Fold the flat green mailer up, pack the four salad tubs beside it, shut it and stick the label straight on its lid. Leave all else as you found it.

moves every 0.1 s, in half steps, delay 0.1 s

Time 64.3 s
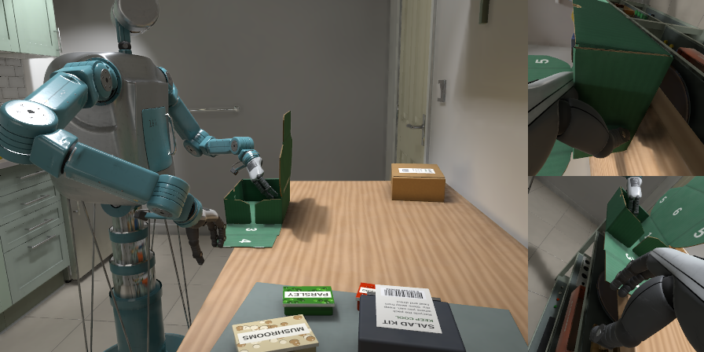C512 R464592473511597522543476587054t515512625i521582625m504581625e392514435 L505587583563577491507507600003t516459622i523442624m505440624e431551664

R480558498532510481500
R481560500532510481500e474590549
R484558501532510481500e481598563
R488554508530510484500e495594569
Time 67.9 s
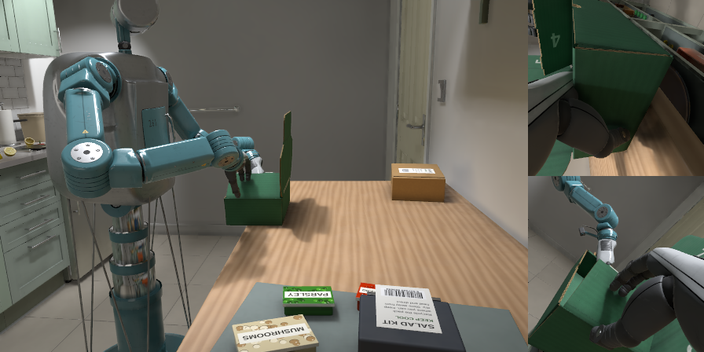C512 R483564525510590543522456587055t515511625i521580625m504583625e412535448 L505587583563577491507506600003t516459622i523442624m505440624e431551664

R523534518490496501500i500503501
R518532511488496502500i500503500m500499500
R515528506488496502500i500501500e525496511
R509516501492498503500i500499500
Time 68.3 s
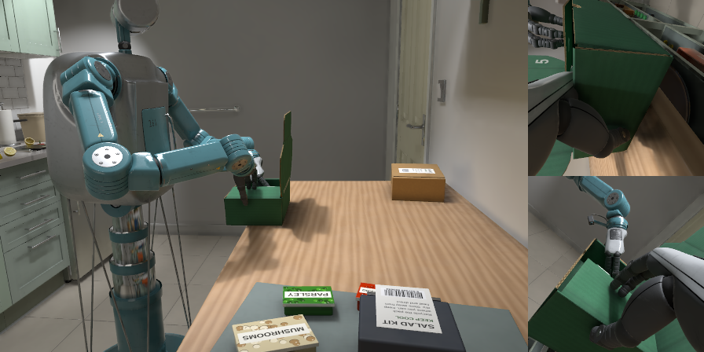C512 R487571529508593536519463591056t515511625i521583626m504582625e419537454 L505587583563577491507506600003t516459622i523442624m505440624e431551664

hold
Ri500499500
R502502499
hold
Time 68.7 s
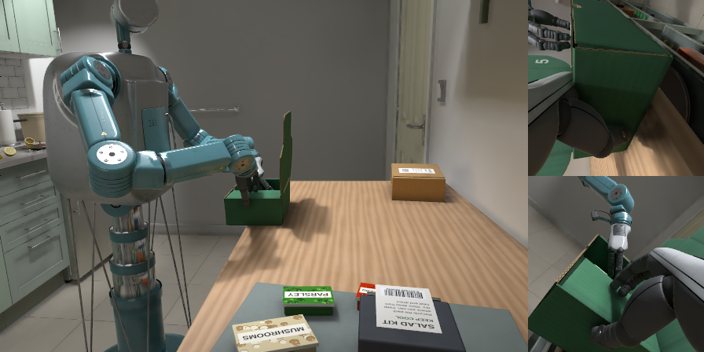C512 R487572529507594534519465592056t515511625i521582626m504582625e421537454 L505587583563577491507507600003t516459622i523442624m505440624e431551664

R504504499496500499500t500502500i500498500m500498500
R518512496480502498500t501508499i500495499
R532522496467502496500t501519497i499489498m500494499
R537526496462502494500t502531493i499480496m500488498
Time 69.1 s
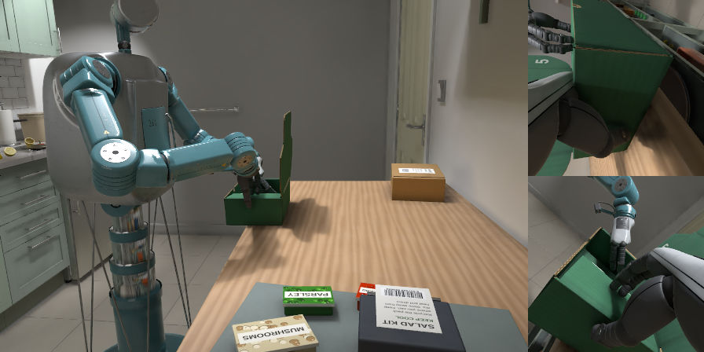C512 R490574528508597525519474595050t516516624i521579625m505581625e423536455 L505587583563577491507506600003t516459622i523442624m505440624e431551664

R535526497460502492500t502530492i499480496m500488498
R527526504460502494500t500517496i500489498m500495499 Lm500511494
R516526510464500493500t500517496i500489498m500495500
R510528511474500492500t500519495i500489498m500495500
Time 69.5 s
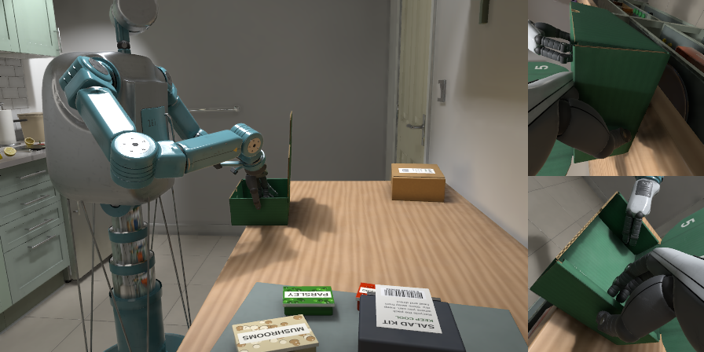C512 R495578525512599496520502598024t518529622i521567623m505570623e432533459 L505587583563577492505505600003t516461622i523444623m505442624e431551663

R507530508485500494500t500523493i499487497m500492499
R506528504497498499500t501525492i499490498m500493499
R506528504504498501500t501526491i499490497m500493498
R504532501t502527490
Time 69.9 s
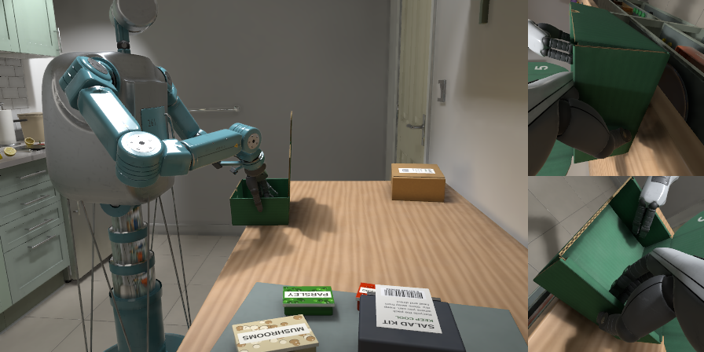C512 R496580526516598487520510598016t517530622i520559622m505562622e434533461 L505587583563577493505505600003t516461622i523443623m505442624e431551663

R504534499t502528490i500490497
R504536499t502529489i500489496
R505538496t502530489m500496499
R504540494t502531488i499488496
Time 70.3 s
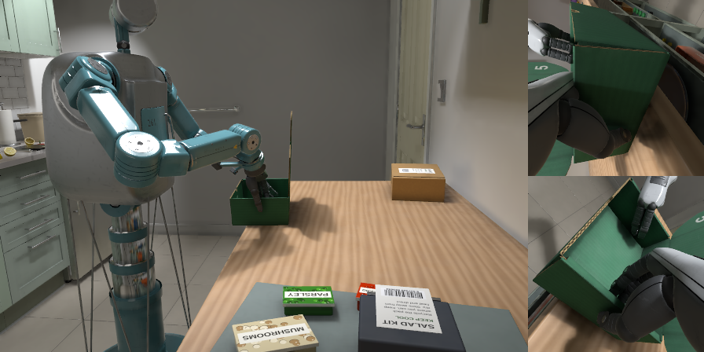C512 R496580525516598488520508598015t517530622i521559622m505562622e434533460 L505587583563577493505505600003t516461622i523443623m505442624e431551663

R504540494499500504500
Rt503532486i499487495m500495498
R504542494
Rt503533485i500485494m500494498
hold
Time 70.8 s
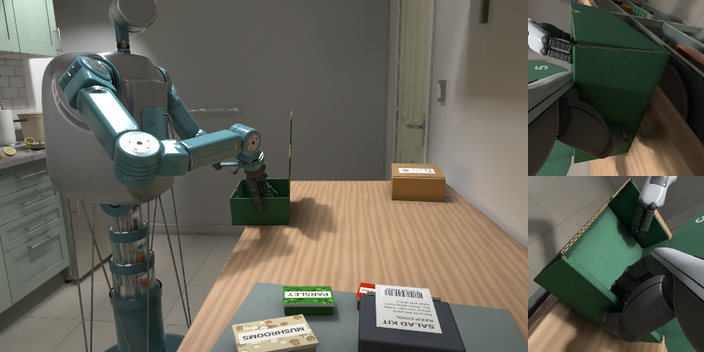C512 R496580525516598489519508598015t517531622i521560622m504563623e434533460 L505587583563577493505505600003t516461622i523443623m505442624e431551663

R507538496499500503500t502524491i500489496m500495498
R520524498499492503500t500507498i499497499m500499499
R533512498499486503500t500499500i499500500m500501500
R532512500500490500500t499499500i499501500m500502500
R517512501500496500500t499498500i500502500m500503500
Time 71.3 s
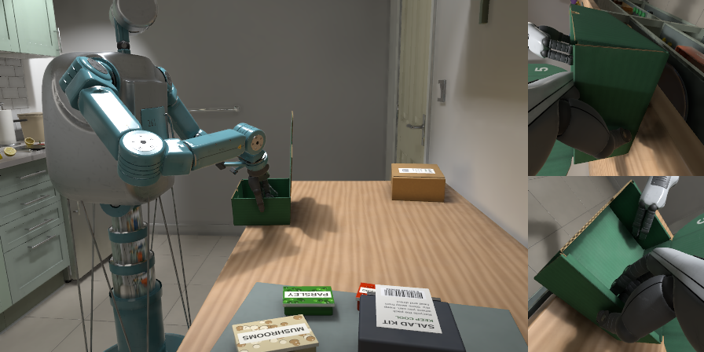C512 R498580525516598489514509599017t518530622i521560622m504563622e436532462 L505587583563577493505505600003t516461622i523444623m505442624e430551663

R506510500t499499500i500503501m500503501
R503510501t499498500i500504501
R503514503
R501516502m500501500
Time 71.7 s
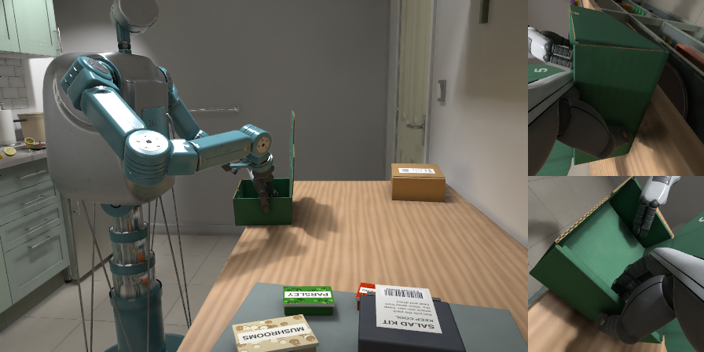C512 R500581525516598489512509599023t517527622i520563623m504566623e437533463 L505587583563577494504505600003t517461622i523444623m505442623e430552663

R500518500
R500520500
R500520500501500502500t499501499
R500520500501500504500t498496502i501508503m500501502
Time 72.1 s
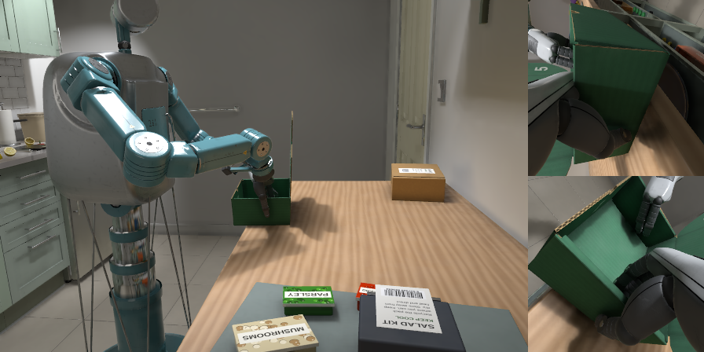C512 R500584526516598489512509599026t517525622i520565623m504567623e437534464 L505587583563577493505505600003t516461622i523444623m505442623e430551663

R501518497m500499502
R501514497501500502500
Rt500508499i500495499m500499500
Rt502525493i499483495m500495498
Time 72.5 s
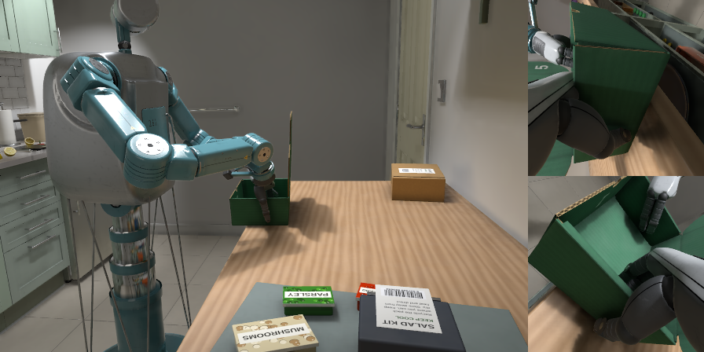C512 R500587526514598490512508599033t515521624i521572626m504567625e437535465 L505587583563577492505506600003t516461622i523444623m505442624e430551663

Rt504538485i499475491m500490496
R499504498t504537485i499478492m500488496
Rt504536484i499478492m500487495
Rt504535484m500488496
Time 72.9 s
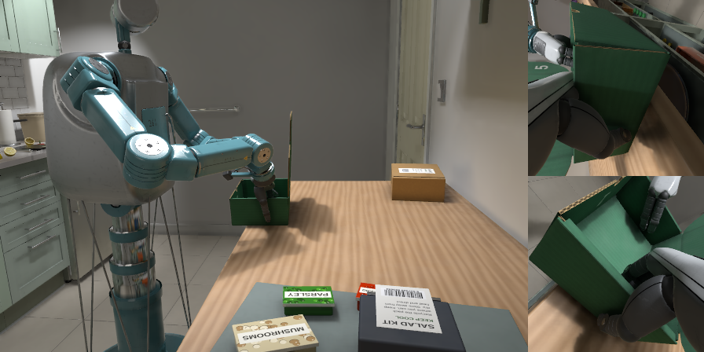C512 R500587525514598489512509599018t515530623i521563623m504564623e436534464 L505587583563577492505505600003t516461622i523444623m505442624e430551663

Rt505533484i500483493m500491497
R500500513t505531485i501486495m500494499
R499504511t505532485
R499504509
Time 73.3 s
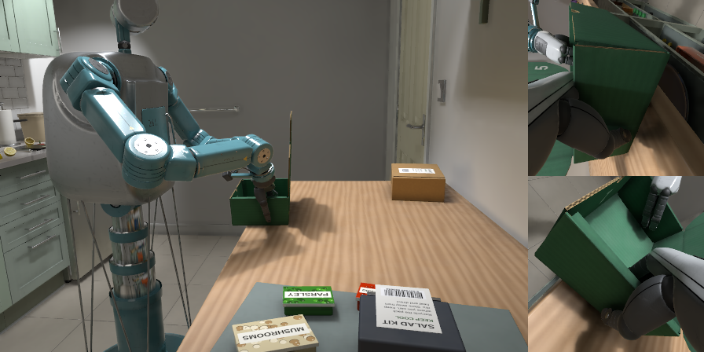C512 R501588523514598489513509599004t515536622i522554622m504555621e436534464 L505587583563577492505505600003t516461622i523444623m505442624e430551663

R499504509m501494498
R499504509m501494497
R498502507504500501500t504532484
R498502507511500501500m500493497
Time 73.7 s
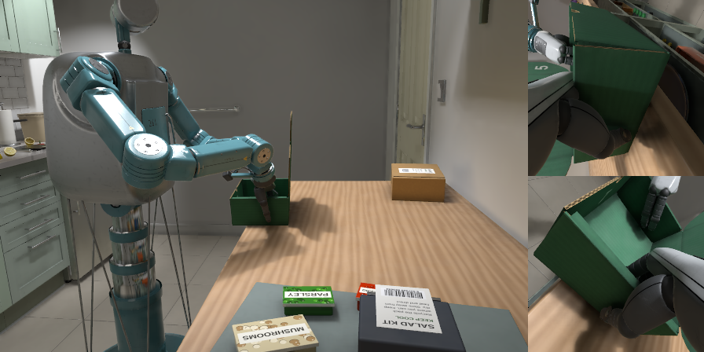C512 R501587523515598489513509599003t516536622i523554623m505555622e436534464 L505587583563577492505505600003t516461622i523444623m505442624e430551663

R498502507515498499500
R497502505518498498500
R497502503520498498500t504531484m501492495
R497502503521500499500
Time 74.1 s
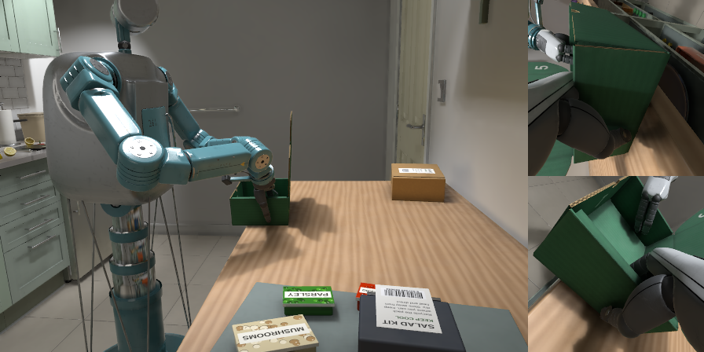C512 R500587523516599501513497599003t516537622i523555623m504556623e432536462 L505587583563577492505505600003t516461622i523444623m505442624e430551663

R499502503519500500500
R498502501520500498500
R498502501520500498500t504529485m499490494
R500502500520500496500
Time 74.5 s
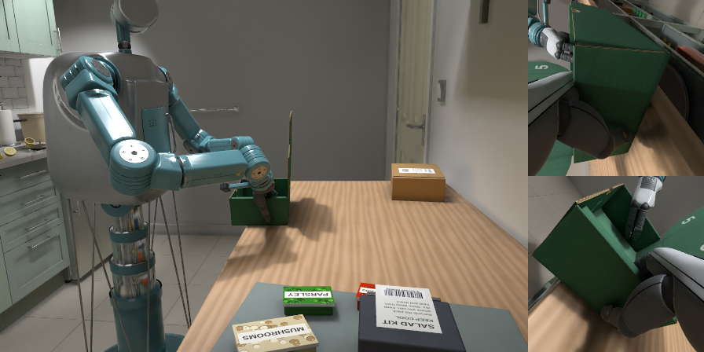C512 R500587523517598513513485598003t516538621i524555623m506557623e430537461 L505587583563577492506506600003t516461622i523444623m505442624e430551663

R499500498519500494500
R499500498518500492500t504528486i496484492m501488493
R499500498516502491500
Rt505526487m501486492
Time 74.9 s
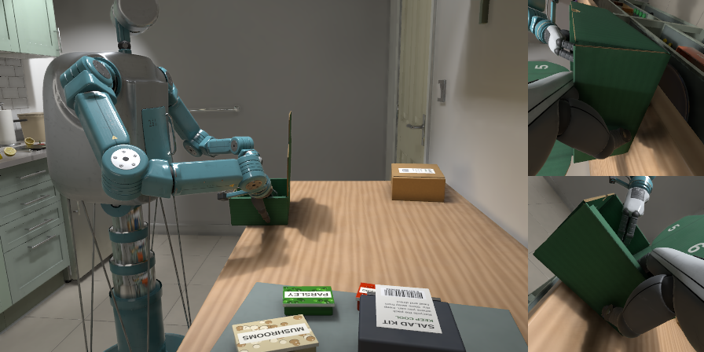C512 R500587522522594525512472595003t515539621i521557624m504558623e426540460 L505587583563577492506506600003t516461622i523444623m505442624e430551663

hold
hold
R501500502496504487500t505523490i502485493m500487493
R499502503489506474500t505516494i502490496m500489494
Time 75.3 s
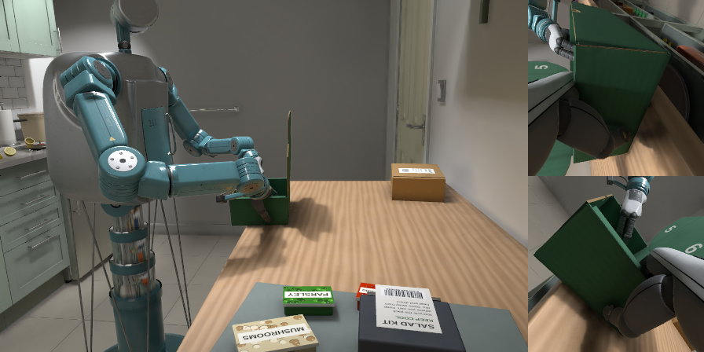C512 R500587522524594526512471595003t514539621i518557623m505559623e424540460 L505587583564577492506506600003t516461622i523444623m505442623e430551663

R496502501486508469500t504511497i502493497m500491494
R496504501484508470500t503507498i500496498
R496504501484508471500t502505499i500497499m501491495
R497504503484506471500t502503499i500497499m501492495
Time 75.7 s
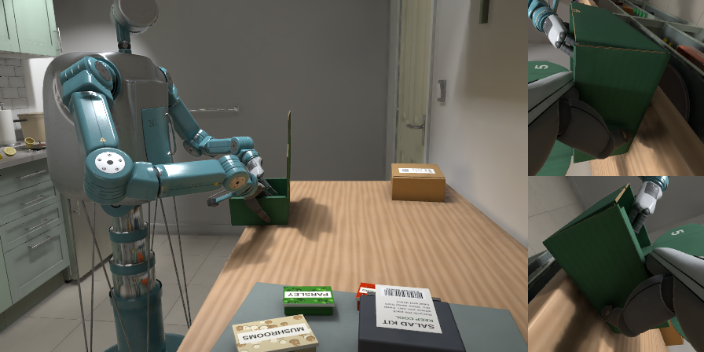C512 R500587522547587511512481597005t515539621i520558624m504559624e417541456 L505587583564577492506506600003t516461622i523444623m505442624e430551663

R496506501484506471500t502502500i500498499m500493496
R496510501486506475500t501504500i500497500m500492497
R496522501488504483500
R498534501490502489500i500498500m500493497
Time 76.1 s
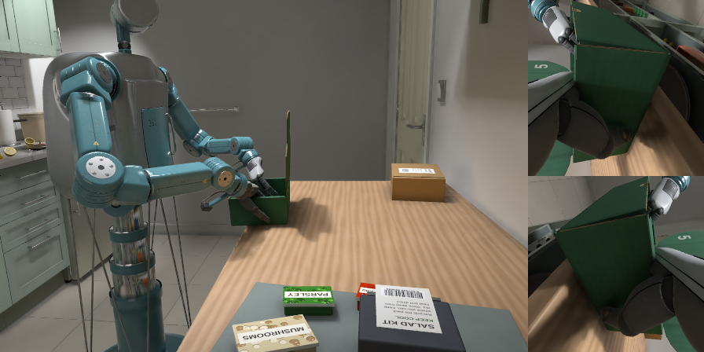C512 R499587523562579501514488598006t516537623i521557624m505558624e412543456 L505587583564576492506506600003t516461622i523444623m505442624e430551663

R497536499t500509497i500495498m500496499
R497532497
R499514496491500499500
R499496498489500499500t501508498m500496499
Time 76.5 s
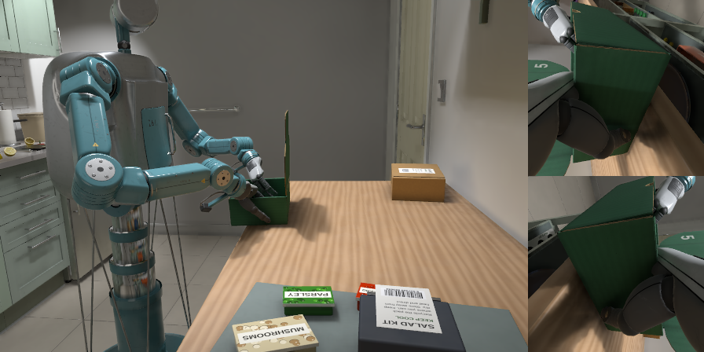C512 R499587523561579499514490599005t515538622i521557624m505559625e412543456 L505587583564576492506506600003t516461622i523444623m505442624e430551663

R502492499493500498500
Rt501507498
R504498499
hold
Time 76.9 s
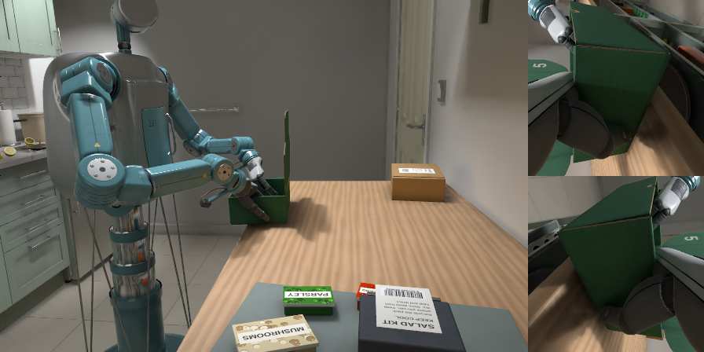C512 R499586523560580496514495599005t516538623i521557624m505559625e413543457 L505587583564577491506506600003t516461622i523444623m505442624e430551664

R504496499t501512496i499492498m500494498 L500510500
R506476498500500500500t502524489i499484493m500489495 L506484498
R511456494501500502500t504533482i498477489m500485493 L513456494500500500500
R516448492t505533481 L523440492
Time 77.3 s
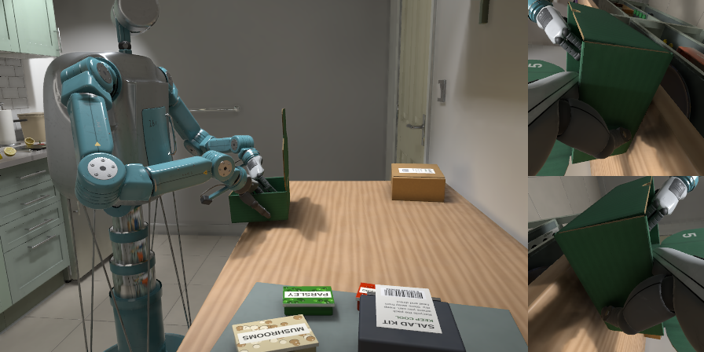C512 R500583522560580496514495599004t515539623i521557624m504559625e413543456 L505584582563577492506506600003t517460622i523443624m505442624e431551664

R520452491500502500500t505534482i498477489m501485493 L527446491500502500500t504467482m500511495
R524458490 L530456490499504498500
R530464488500504500500t505533481 L534462487
R534468489t505534481i499477488 L537468486500502500500
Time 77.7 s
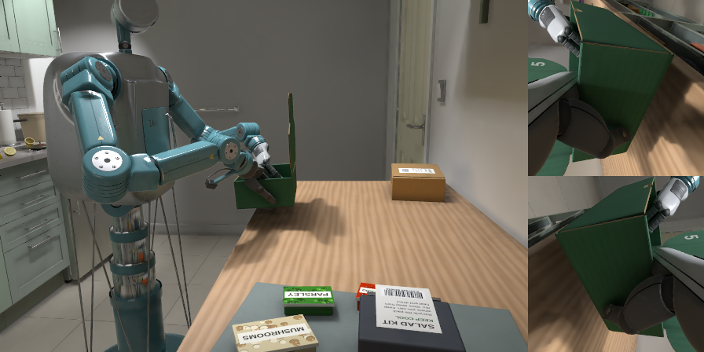C512 R505573520560580496515495599003t515539623i520556624m505558625e418539455 L511573580564576490508506600003t516460622i523443624m505441624e438548662

R536474488500504500500 L542472486500504500500
R538480487 L546480485
R539484485500504500500 L547484482500502500500
R543488484500504500500 L549488482500504500500
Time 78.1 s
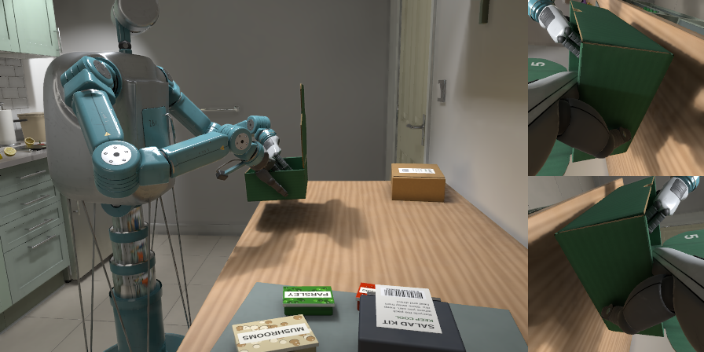C512 R513567517560580494517495598003t515539623i521556624m505558625e423537456 L521568577564576489510506599003t516460622i523443624m505441624e446545658

R541494484500504500500 L547492482
R527498491 L530496490
hold
L500500500
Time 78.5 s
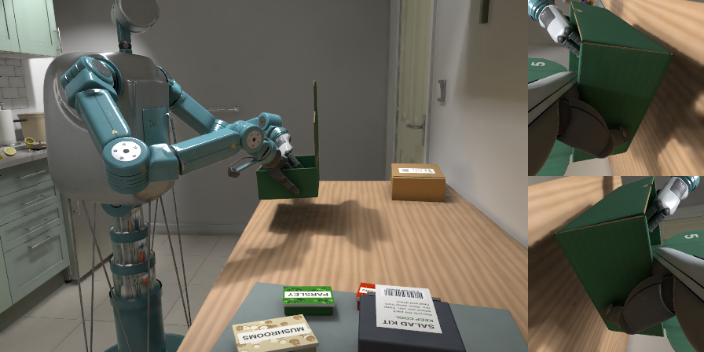C512 R520566514559580493519495598003t515539623i521556624m505558625e428535458 L529567574563577488511506599003t516460622i523443624m505441624e453542652

hold
B500499500
B501495501
B502487503
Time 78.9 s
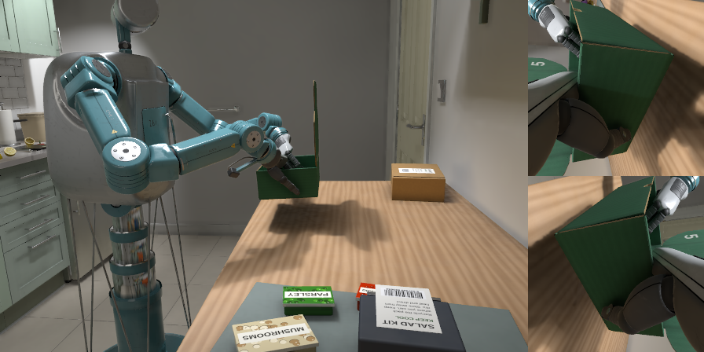C512 R520566514560580493519495598003t515539623i521556624m505558625e428536458 L529567574563576488511506599003t516460622i523443624m505441624e453542652

B504478505
B506469507
B508460509
B509453511
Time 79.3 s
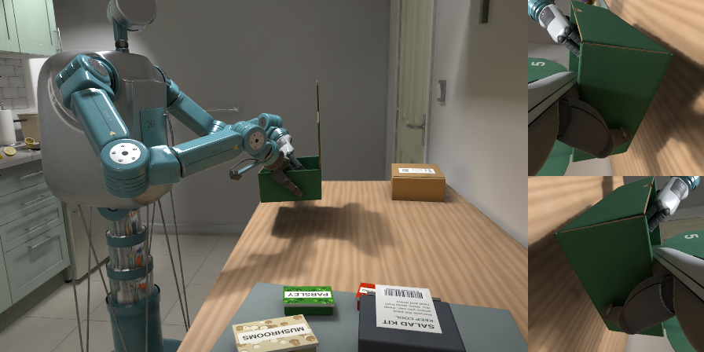C512 R521566506560580494517495598003t515539623i521556624m505558625e430536449 L530567566564576489510506599003t516460622i523443624m505441624e452542644

Lt503468482 B510448512
B511443513
B512439514
B512436515
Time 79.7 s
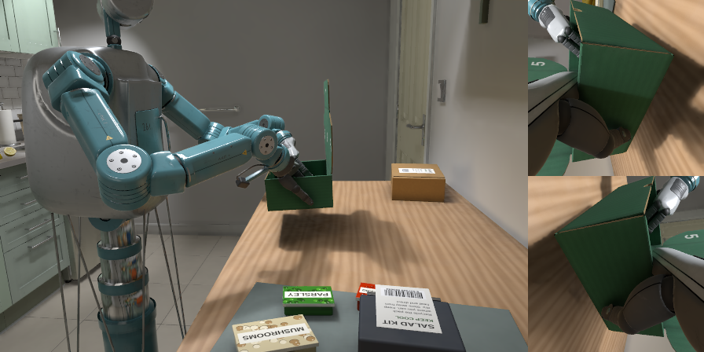C512 R527566483560580496513495599003t515539623i521556624m505558625e439536421 L532567544564576492505506600003t516460622i523443624m505441624e452542616

B513435515
B513435515
B512436515
B512439514
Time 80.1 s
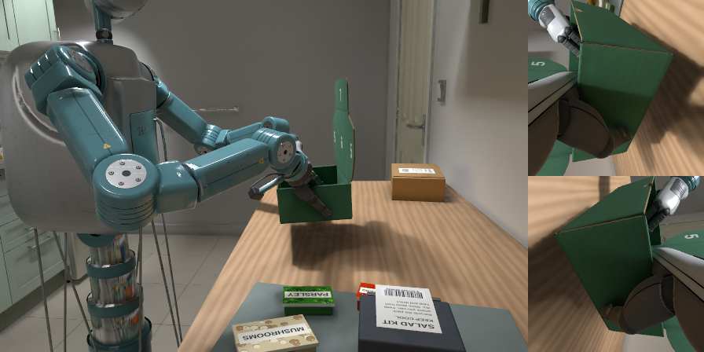C512 R534566460560580499508495600003t515539623i521556624m505558625e449536394 L537567521564576495500506600003t516460622i523443624m505441624e453542590

B511443513
B510449512
B509455511
B508461509
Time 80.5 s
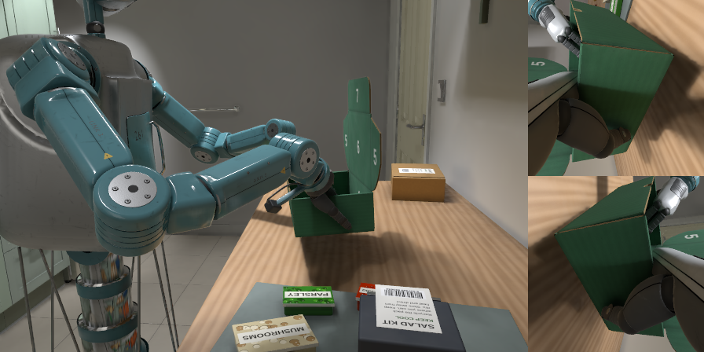C512 R540566444560580502505494600003t515539623i521556624m505558625e456536377 L540567504564576497497506600003t516460622i523443624m505441624e454542573

B506469507
B504478505
B502487503
hold
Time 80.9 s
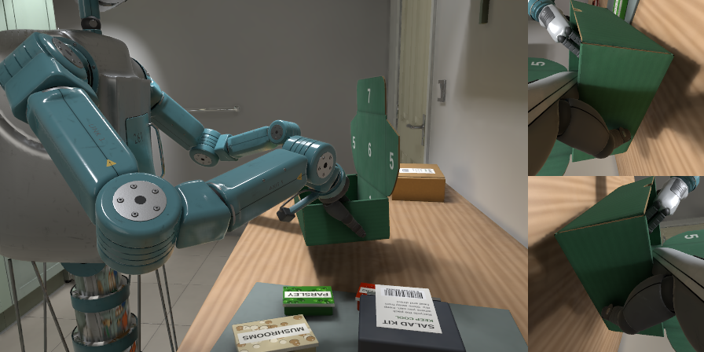C512 R544566434560580503503494600003t515539623i521556624m505558625e462536364 L543567494564576499495506600003t516460622i523443624m505441624e455542560

hold
hold
hold
hold
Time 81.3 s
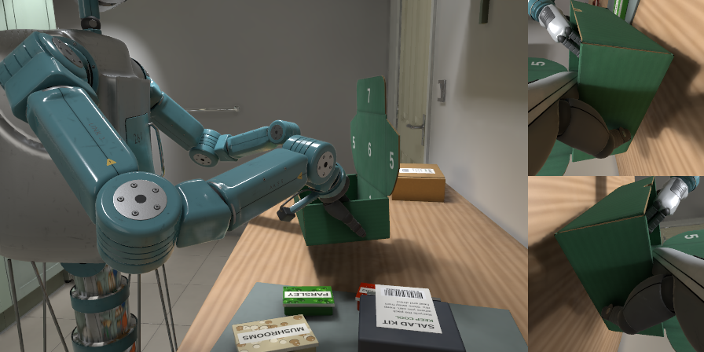C512 R543566434560580503503495600003t515539623i521556624m505558625e463536363 L543567495564576499495506600003t516460622i523443624m505441624e455542559

R500502500 L500502500
R500512500e501510497 L500512500e504508505
R500530500e505526496 L500530500e506522511
R500546500e504540494 L500546500e508534512
